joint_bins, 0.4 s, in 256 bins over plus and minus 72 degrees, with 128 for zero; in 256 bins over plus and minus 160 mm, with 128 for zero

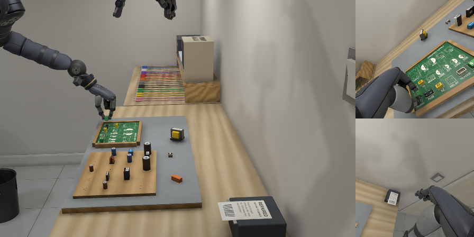R joints 104 12 -74 82 -114 96 -115, 592 13 528, 0 0 -100, 100 0 0, 96, tips 15 -12 123, 21 106 124, 4 106 125, -13 107 122, -28 104 102. L joints -66 38 40 104 66 -27 -8, 199 579 75, 0 0 -100, -95 -31 0, 2, tips 15 -34 125, 16 -57 126, 6 -44 67, -10 -41 59, -22 -40 53. Torso joints 833. Camera 878 -752 585, -26 91 -34, 96 27 -2

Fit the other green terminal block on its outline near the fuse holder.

128 128 128 128 128 128 128 255 128 128 128 128 128 128 128 128 128 128 128 128 128 128 128 137 124 129 118 138 123 110 1 128 128 128 128 128 128 128 128 128 128 128 128 128 128 128 127
